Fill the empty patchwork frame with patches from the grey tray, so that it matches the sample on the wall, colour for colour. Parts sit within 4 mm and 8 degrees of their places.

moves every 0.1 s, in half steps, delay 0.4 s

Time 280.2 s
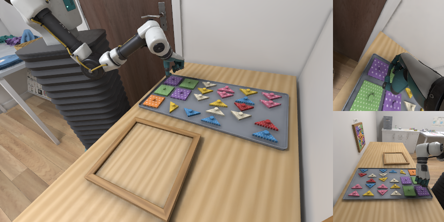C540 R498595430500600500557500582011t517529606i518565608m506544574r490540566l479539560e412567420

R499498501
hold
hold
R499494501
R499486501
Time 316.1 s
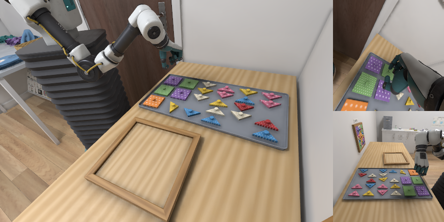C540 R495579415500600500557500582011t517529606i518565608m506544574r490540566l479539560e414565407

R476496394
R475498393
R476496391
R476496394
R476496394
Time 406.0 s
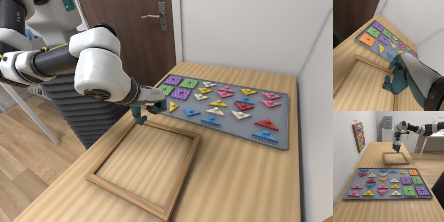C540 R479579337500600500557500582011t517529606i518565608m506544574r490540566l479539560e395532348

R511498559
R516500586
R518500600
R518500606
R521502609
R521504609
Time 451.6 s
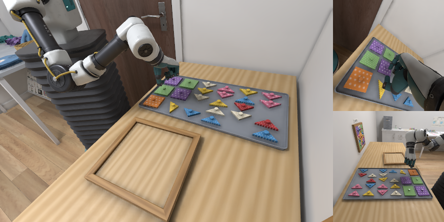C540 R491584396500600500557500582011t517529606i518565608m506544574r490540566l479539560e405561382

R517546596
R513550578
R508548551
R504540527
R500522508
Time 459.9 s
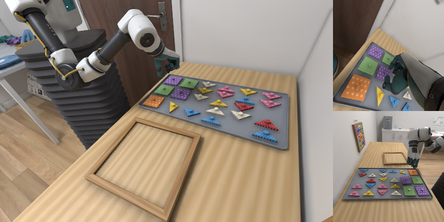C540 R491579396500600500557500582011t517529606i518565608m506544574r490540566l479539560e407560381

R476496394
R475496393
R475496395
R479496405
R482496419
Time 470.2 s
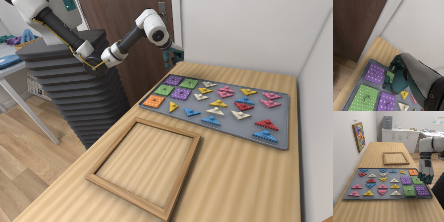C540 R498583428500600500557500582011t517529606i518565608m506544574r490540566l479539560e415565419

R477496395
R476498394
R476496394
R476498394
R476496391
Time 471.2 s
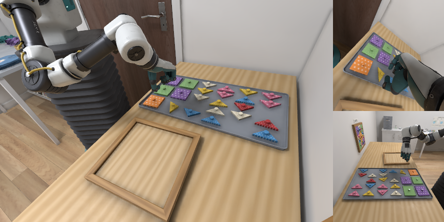C540 R487579374500600500557500582011t517529606i518565608m506544574r490540566l479539560e399548362

R482496419
R484496439
R489496458
R493496479
hold
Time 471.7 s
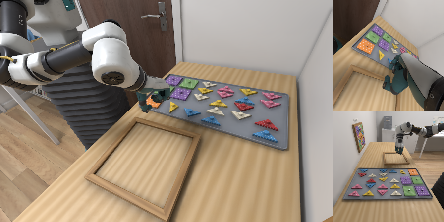C540 R481579348500600500557500582011t517529606i518565608m506544574r490540566l479539560e394535350

hold
hold
R504498533
R513498566
R518498598
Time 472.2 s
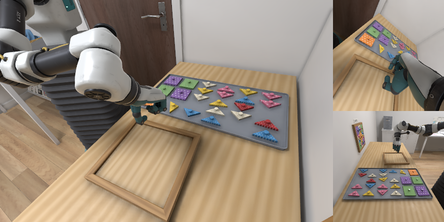C540 R479579338500600500557500582011t517529606i518565608m506544574r490540566l479539560e395532348

R521498612
R521502620
R523504619
R523508619
R524508617
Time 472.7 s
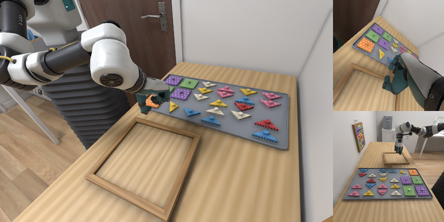C540 R482579351500600500557500582011t517529606i518565608m506544574r490540566l479539560e394535350

R524510617
R524512617
R523516619
R521518617
R523524616
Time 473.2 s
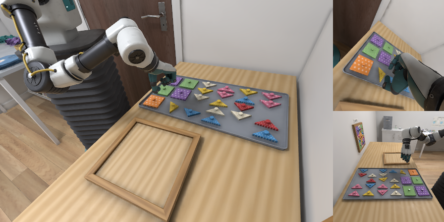C540 R488581381500600500557500582011t517529606i518565608m506544574r490540566l479539560e399551365

R521528615
R520534613
R520540607
R517546593
R514550576
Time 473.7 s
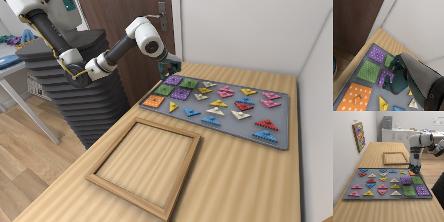C540 R494587410500600500557500582011t517529606i518565608m506544574r490540566l479539560e409565395

R507548549
R504538527
R500524511
hold
hold
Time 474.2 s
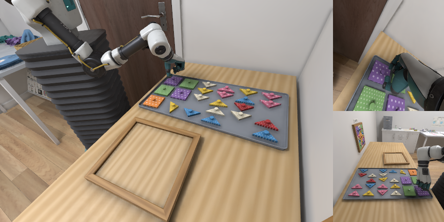C540 R499599433499600500557500582011t517529606i518565608m506544574r490540566l479539560e412567423

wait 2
R499494501
R499486501
R499466501
R499444501
R496430496
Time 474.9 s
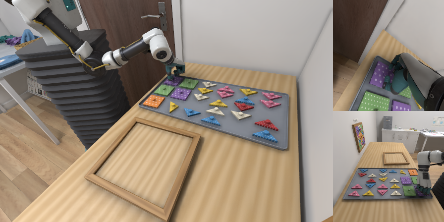C540 R500603435500600500557500582011t517529606i518565608m506544574r490540566l479539560e411567425

R494426486
R492424463
R487424439
R482442417
R477464401
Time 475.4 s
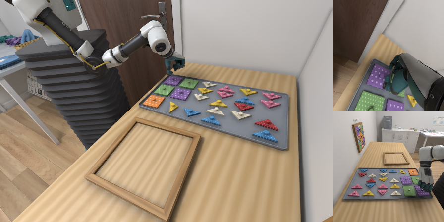C540 R499594435500600500557500582011t517529606i518565608m506544574r490540566l479539560e413566426

R475484395
R476492394
R476498397
R476498394
R475498393
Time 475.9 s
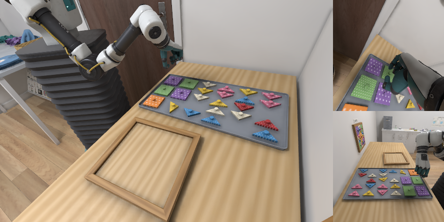C540 R496579418500600500557500582011t517529606i518565608m506544574r490540566l479539560e414565407

R476496391
R476496394
R476496394
R476496394
R476496394
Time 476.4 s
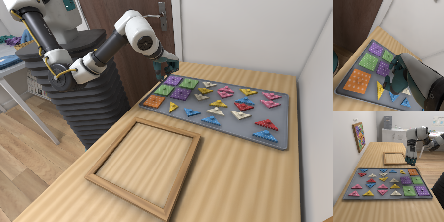C540 R490579391500600500557500582011t517529606i518565608m506544574r490540566l479539560e405557376

R476498394
R475498395
R477496407
R482494419
R486496441
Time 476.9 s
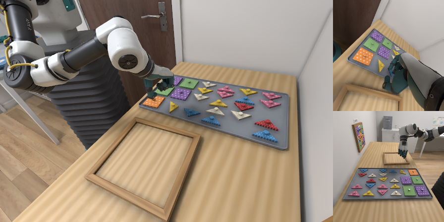C540 R485579363500600500557500582011t517529606i518565608m506544574r490540566l479539560e396542355

R489498458
R493496479
R496496493
hold
hold
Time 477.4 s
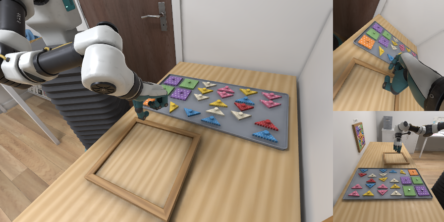C540 R480579341500600500557500582011t517529606i518565608m506544574r490540566l479539560e395532349

hold
R506496534
R513496566
R518498598
R521500612
R523504619
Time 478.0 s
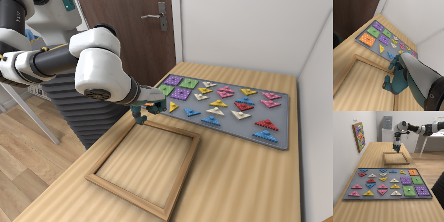C540 R479579337500600500557500582011t517529606i518565608m506544574r490540566l479539560e395532348

R524504620
R524506620
R523508619
R523510619
R523512619
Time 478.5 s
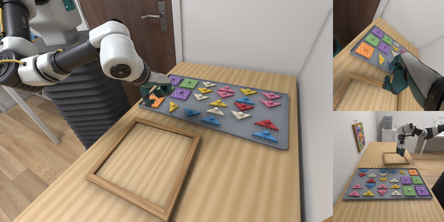C540 R484580360500600500557500582011t517529606i518565608m506544574r490540566l479539560e395540354

R523516619
R521520617
R521524615
R521526615
R523534613
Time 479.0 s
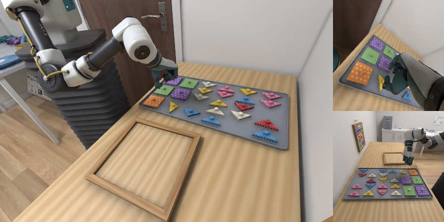C540 R490583390500600500557500582011t517529606i518565608m506544574r490540566l479539560e403558376

R521540609
R518548595
R513550578
R507548549
R503538525
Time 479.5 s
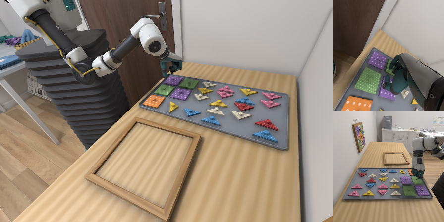C540 R496590418500600500557500582011t517529606i518565608m506544574r490540566l479539560e411567408

R500522511
R499506504
R499498501
hold
hold
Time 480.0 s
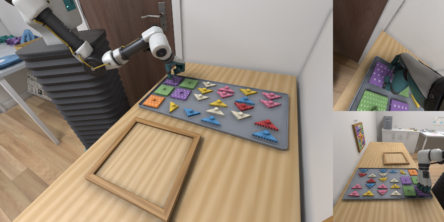C540 R499602435500600500557500582011t517529606i518565608m506544574r490540566l479539560e412567425

R499494501
R499486501
R499464501
R499444501
R499430496
R494428486
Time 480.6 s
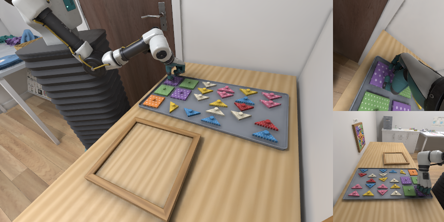C540 R499603435500600500557500582011t517529606i518565608m506544574r490540566l479539560e411567426

R492422463
R486424441
R480442418
R477466404
R475484393
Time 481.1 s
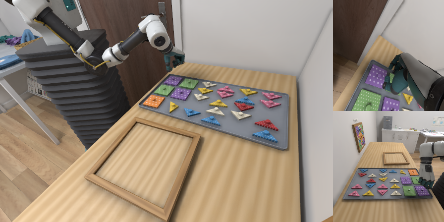C540 R499589433500600500557500582011t517529606i518565608m506544574r490540566l479539560e414566425

R476492394
R476496394
R476496394
R476498394
R476498394
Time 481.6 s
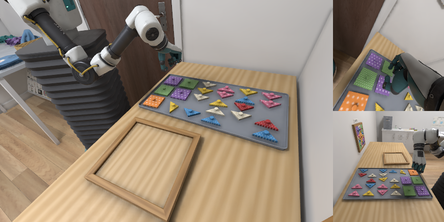C540 R494579410500600500557500582011t517529606i518565608m506544574r490540566l479539560e413565401

R476498394
R475496393
R476496394
R476496391
R476498394
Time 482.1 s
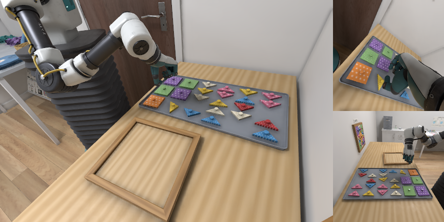C540 R489579383500600500557500582011t517529606i518565608m506544574r490540566l479539560e403555371

R476496397
R479496408
R482496419
R486496441
R489496458
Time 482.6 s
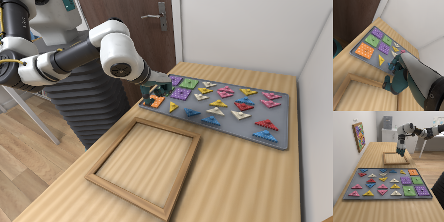C540 R483579355500600500557500582011t517529606i518565608m506544574r490540566l479539560e395539353

R493496479
hold
hold
hold
R504496533
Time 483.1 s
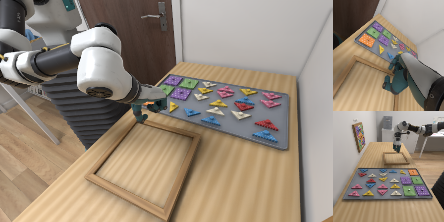C540 R479579338500600500557500582011t517529606i518565608m506544574r490540566l479539560e395532348

R511498565
R518500598
R521500612
R523502619
R524504620
R524506620
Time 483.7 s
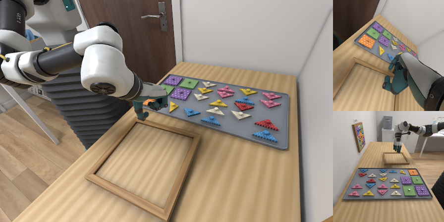C540 R480579343500600500557500582011t517529606i518565608m506544574r490540566l479539560e394533349

R524508620
R523510619
R521514617
R523516616
R521518617
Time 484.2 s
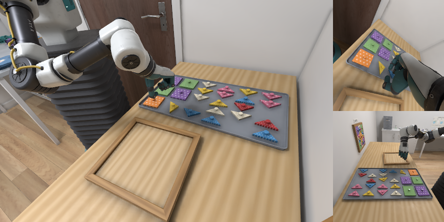C540 R486580372500600500557500582011t517529606i518565608m506544574r490540566l479539560e398548361

R523522616
R523526616
R521534612
R520540607
R516548595
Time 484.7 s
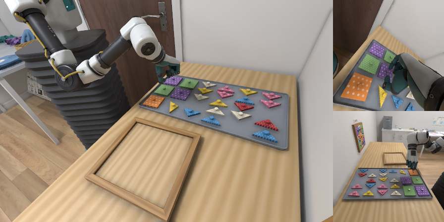C540 R492585401500600500557500582011t517529606i518565608m506544574r490540566l479539560e407563389

R514550576
R507548549
R504540527
R499524510
hold
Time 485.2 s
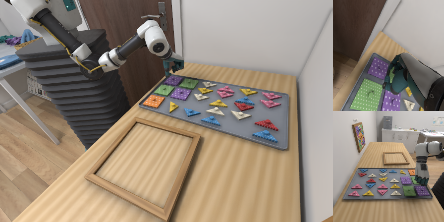C540 R498595429500600500557500582011t517529606i518565608m506544574r490540566l479539560e412567419

hold
hold
R500494503
R500486503
R499466501
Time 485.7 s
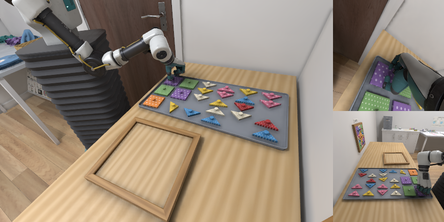C540 R499603435500600500557500582011t517529606i518565608m506544574r490540566l479539560e411567426

R497444500
R497430494
R494426486
R492422463
R486424441
R482442417
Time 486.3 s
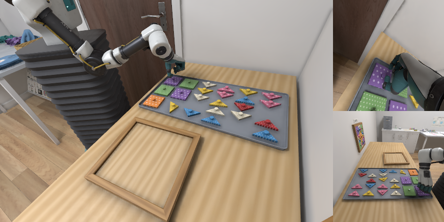C540 R499598435500600500557500582011t517529606i518565608m506544574r490540566l479539560e412567426

R477466404
R476484394
R476492394
R475496393
R476498394
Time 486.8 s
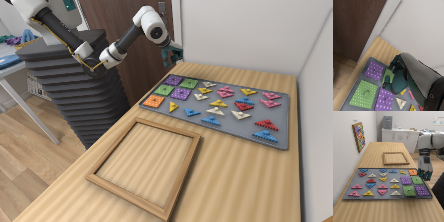C540 R497580424500600500557500582011t517529606i518565608m506544574r490540566l479539560e415565414

R475498393
R476496394
R475496393
R476496391
R476496391
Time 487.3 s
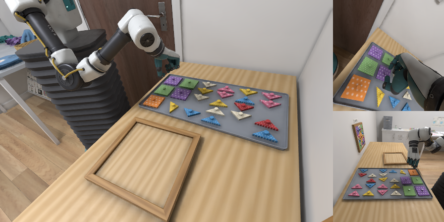C540 R491579397500600500557500582011t517529606i518565608m506544574r490540566l479539560e407560382

R477498393
R475498393
R476496397
R479496405
R483496421
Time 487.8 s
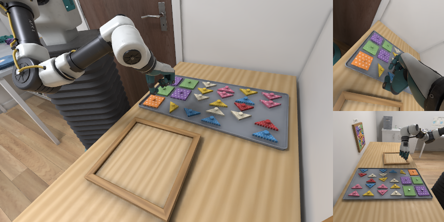C540 R486579369500600500557500582011t517529606i518565608m506544574r490540566l479539560e397545358

R484496439
R487496456
R493496479
R496496493
hold
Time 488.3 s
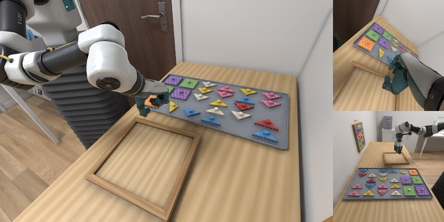C540 R481579344500600500557500582011t517529606i518565608m506544574r490540566l479539560e394533349

hold
hold
R506498534
R513498566
R518498598
R521498612
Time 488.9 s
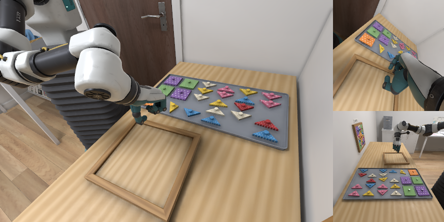C540 R479579337500600500557500582011t517529606i518565608m506544574r490540566l479539560e395532348

R523502622
R523504619
R524506617
R524508617
R524512620
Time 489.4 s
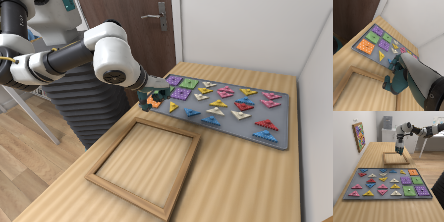C540 R483579354500600500557500582011t517529606i518565608m506544574r490540566l479539560e394537352

R521514617
R523516619
R521518617
R523522616
R523526613
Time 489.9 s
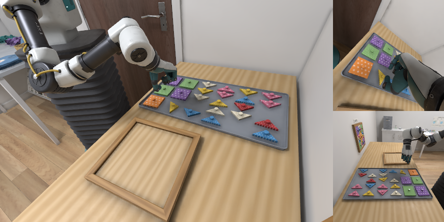C540 R489582384500600500557500582011t517529606i518565608m506544574r490540566l479539560e401555370

R521534615
R520540607
R517546593
R514550576
R507548549
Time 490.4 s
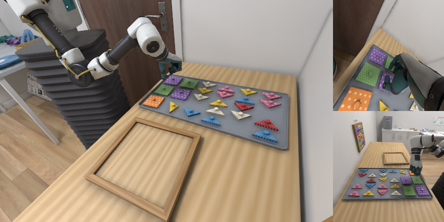C540 R495588413500600500557500582011t517529606i518565608m506544574r490540566l479539560e410566402

R501540527
R499524510
hold
hold
hold
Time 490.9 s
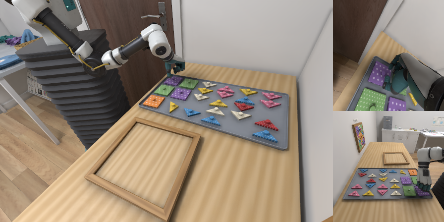C540 R499600434500600500557500582011t517529606i518565608m506544574r490540566l479539560e412567425

R500494503
R499486501
R499466501
R497444500
R499428496
R494426486
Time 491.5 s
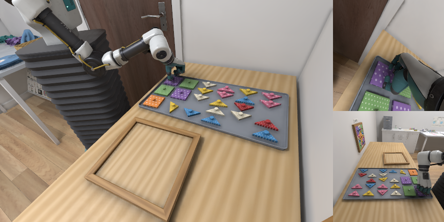C540 R499603435500600500557500582011t517529606i518565608m506544574r490540566l479539560e411567426

R492424463
R486424441
R482442417
R477464404
R476484394
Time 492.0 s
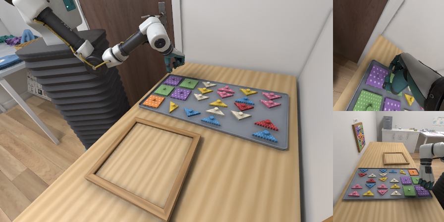C540 R499591434500600500557500582011t517529606i518565608m506544574r490540566l479539560e414566425

R476494394
R475498393
R476496394
R476496394
R475496393
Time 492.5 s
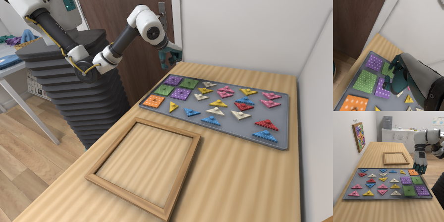C540 R495579413500600500557500582011t517529606i518565608m506544574r490540566l479539560e413564401

R475498393
R476498394
R476496394
R476496391
R477496393
